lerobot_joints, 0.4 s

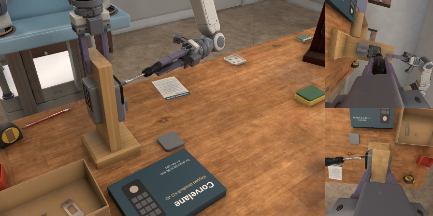R joints -24 30 88 0 62 25, 711 8 285, 1 0 -100, 0 -100 0, 35. L joints 34 63 97 70 97 -53, 702 199 223, 23 -97 -1, 30 6 95, 29. Torso joints 726. Camera 1365 -194 649, -69 41 -60, 52 86 -1
{"right_j1.pos": -24.2, "right_j2.pos": 30.3, "right_j3.pos": 87.5, "right_j4.pos": -0.2, "right_j5.pos": 61.8, "right_j6.pos": 24.6, "right_grip.pos": 44, "left_j1.pos": 34.5, "left_j2.pos": 62.9, "left_j3.pos": 96.7, "left_j4.pos": 70.0, "left_j5.pos": 96.9, "left_j6.pos": -53.1, "left_grip.pos": 36, "t1.pos": 726.5}

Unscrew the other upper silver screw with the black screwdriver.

{"right_j1.pos": -24.5, "right_j2.pos": 30.8, "right_j3.pos": 88.0, "right_j4.pos": -0.1, "right_j5.pos": 61.2, "right_j6.pos": 24.4, "right_grip.pos": 31, "left_j1.pos": 34.5, "left_j2.pos": 62.9, "left_j3.pos": 96.5, "left_j4.pos": 70.0, "left_j5.pos": 98.1, "left_j6.pos": -120.3, "left_grip.pos": 24, "t1.pos": 726.1}
